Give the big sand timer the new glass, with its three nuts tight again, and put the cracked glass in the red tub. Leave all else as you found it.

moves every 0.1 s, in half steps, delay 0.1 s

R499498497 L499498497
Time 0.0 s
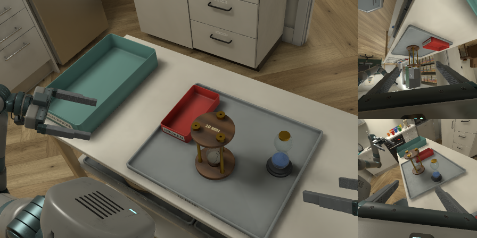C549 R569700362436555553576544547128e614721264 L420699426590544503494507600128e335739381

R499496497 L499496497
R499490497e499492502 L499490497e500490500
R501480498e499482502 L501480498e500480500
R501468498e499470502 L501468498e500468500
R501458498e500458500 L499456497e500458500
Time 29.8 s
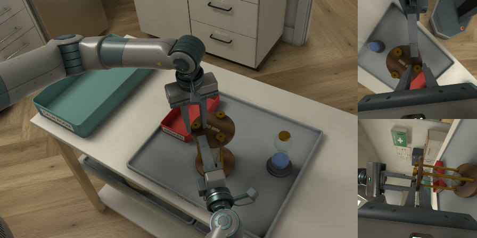C549 R498710410480500598500600500010e469714270 L494708419500600500402500480035e414652441

L499498497501654498500
L499498497500654500500
L499496497500654500500
L499498497500654500500
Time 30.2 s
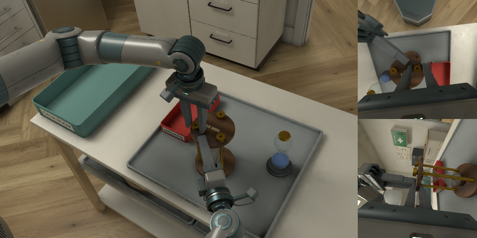C549 R498710410480500598500600500010e469714270 L494708419500600500420500560035e413647443

L499498497500654500500
L499498497500654500500
L501498498500654500500
L501498498500654500500
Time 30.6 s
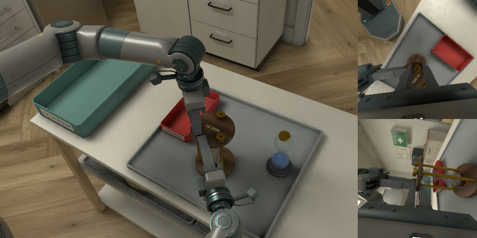C549 R498710410480500598500600500010e469714270 L494708419500600501492499600035e414643445

L500498496500654500500
L500496496500654500500
L500498496500654500500
L499498497500652500500
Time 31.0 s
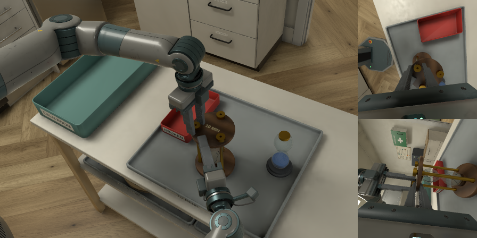C549 R498710410480500598500600500010e469714270 L494708419500600500570500572035e414640446

L501498498499652502500
L499498497499654502500e507474503
L499498497499654502500
L501496498500654500500
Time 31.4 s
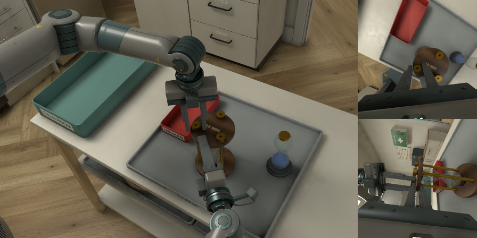C549 R498710410480500598500600500010e469714270 L494708419500600500600500496035e414637446

L499498497500654500500
L499496497500654500500
L499498497500654500500
L499498497500654500500
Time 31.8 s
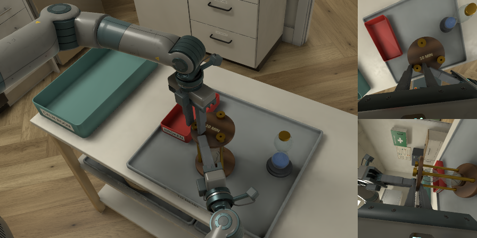C549 R498710410480500598500600500010e469713270 L494707419500600500563500422035e415633447

L498498499500628500500
L501498498500582500500
L501498498500540500481
hold
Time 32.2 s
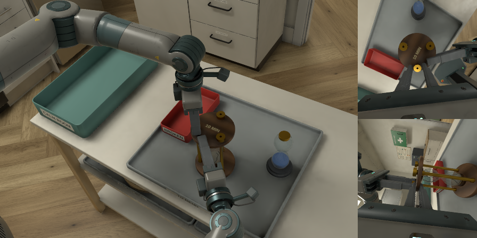C549 R498710410480500598500600500010e469713270 L494707419500600500504500400033e415631447

L499498497
hold
L499498497500476500500
L499498497500430500500
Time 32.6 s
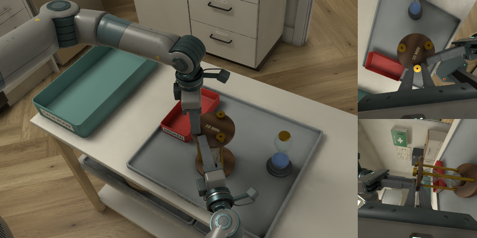C549 R498710410480500598500600500010e469713270 L494708419500600500500500400024e415631447

L499498497500388500500
L499498497500362500500
L499498497500352500500
L499498497500348500500
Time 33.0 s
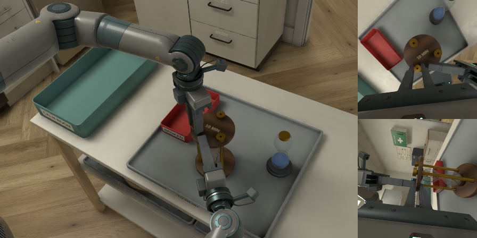C549 R498710410480500598500600500010e469713270 L494707419500600500555500417024e414633447

L499498497500346500500
L499498497500346500500
L499498497500346500500e506510496
L499498497500346500500
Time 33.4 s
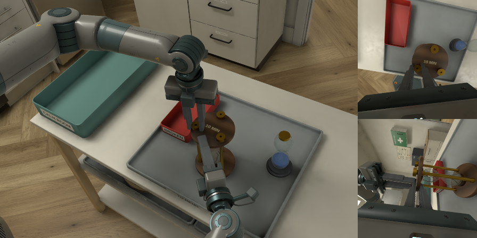C549 R498710410480500598500600500010e469713270 L494707419500600500599500486024e414635447

L499498497500346500500
L499498497500346500500
L499498497500346500500
L499498497500346500500
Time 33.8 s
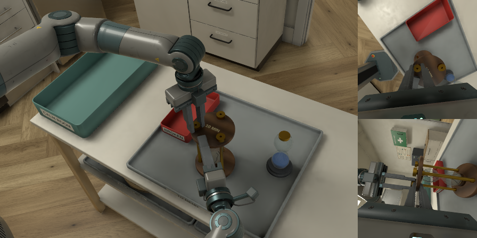C549 R498710410480500598500600500010e469714270 L494707419500600500576500565024e414637446

L499498497500346500500
L499498497500346500500
L499498497500346500500
L499498497500346500500
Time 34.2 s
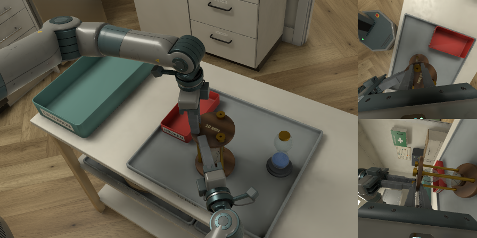C549 R498710410480500598500600500010e469714270 L494707419500600500502500600024e414641445

L499498497500346500500
L499498497500346500500
L499498497500346500500
L499498497500346500500
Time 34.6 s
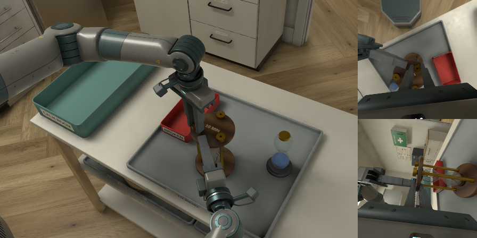C549 R498710410480500598500600500010e469714270 L494707419500600500427500568024e413645444

L499498497500346500500
L499496497500346500500
L499496497500346500500
L499496497500346500500
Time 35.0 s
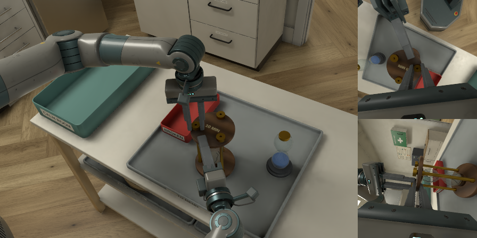C549 R498710410480500598500600500010e469714270 L494707419500600500400500490024e413649443

L499496497502372501500
L499498497502416501500
hold
hold
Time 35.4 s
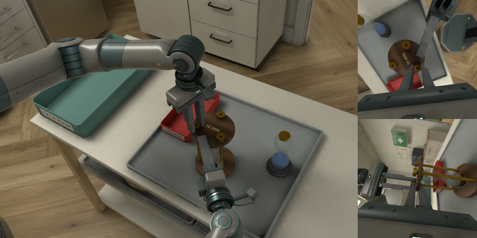C549 R498710410480500598500600500010e469714270 L494707419500600500427500432023e413654441

hold
hold
L499498497500500500500
L499498497500500500512
hold
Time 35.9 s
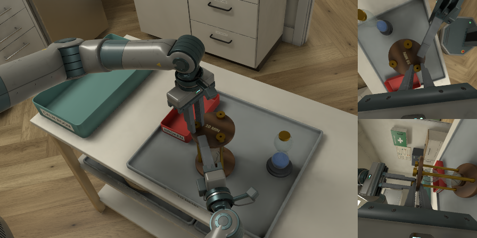C549 R498710410480500598500600500010e469714270 L494707419500600500429500429023e413654441

hold
hold
L501496498500526500500
L501496498500570500500
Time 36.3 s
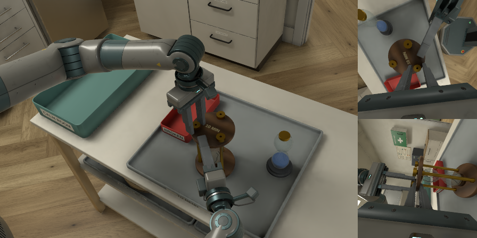C549 R498710410480500598500600500010e469714270 L494707419500600500429500430035e413654441

L501498498500612500500
L499498497500638500500
L500498496500648500500
L499496497500652500500
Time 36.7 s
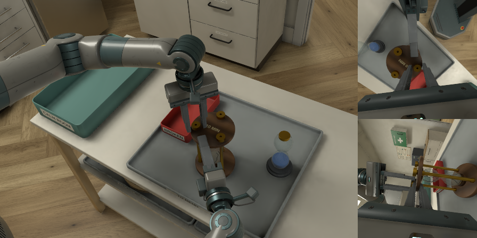C549 R498710410480500598500600500010e469714270 L494707419500600500402500481035e413651442

L500498496500654500500
L499498497500654500500
L499498497500654500500
L499498497500654500500
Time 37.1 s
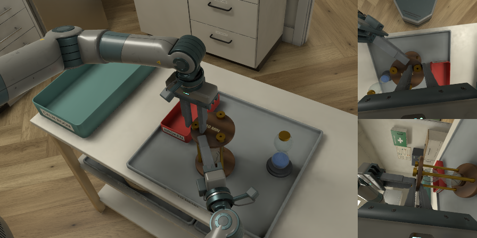C549 R498710410480500598500600500010e469714270 L494707419500600500420500560035e414647443

L499498497500654500500
L499498497500654500500
L501496498500654500500
L501498498498654499500
